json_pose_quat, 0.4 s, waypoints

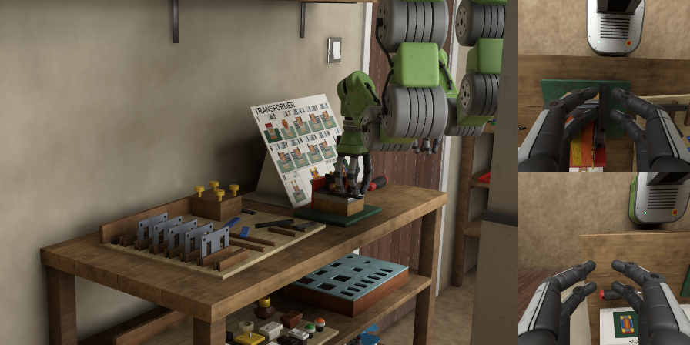R 333 -497 135, 0 0 -100, 0 100 0, 22, tips 18 -19 146, 18 19 147, -18 19 147, -18 -19 146. L 351 -101 86, -4 3 -100, -1 100 3, 19, tips 18 18 147, 18 -17 146, -18 -17 147, -18 17 147. Base. Camera -526 1487 536, 58 -78 -22, -80 -60 2
{"right": {"position": [0.333, -0.497, 0.135], "rotation": [0.001, -0.002, 1.000, 0.001], "gripper": 0.022, "thumb": [0.018, -0.019, 0.146], "index": [0.018, 0.019, 0.147], "middle": [-0.018, 0.019, 0.147], "ring": [-0.018, -0.019, 0.146]}, "left": {"position": [0.351, -0.101, 0.086], "rotation": [0.020, 0.005, -1.000, -0.016], "gripper": 0.019, "thumb": [0.018, 0.018, 0.147], "index": [0.018, -0.017, 0.146], "middle": [-0.018, -0.017, 0.147], "ring": [-0.018, 0.017, 0.147]}, "base": [0.000, 0.000, 0.000]}

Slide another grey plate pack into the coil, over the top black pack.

{"right": {"position": [0.333, -0.497, 0.136], "rotation": [-0.001, -0.002, 1.000, 0.003]}, "left": {"position": [0.345, -0.101, 0.087], "index": [0.018, -0.019, 0.147], "middle": [-0.018, -0.019, 0.147], "ring": [-0.018, 0.018, 0.147]}, "base": [0.000, -0.001, 0.000]}
